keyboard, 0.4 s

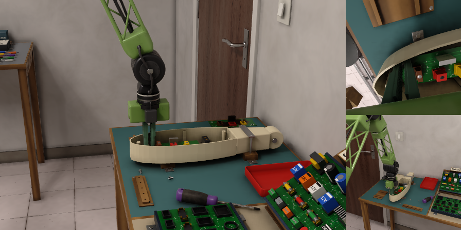R -67 577 1242, 0 100 0, 98 0 21, 7. Base. Camera 1414, 0 36 93, 100 0 0

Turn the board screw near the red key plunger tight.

> z10
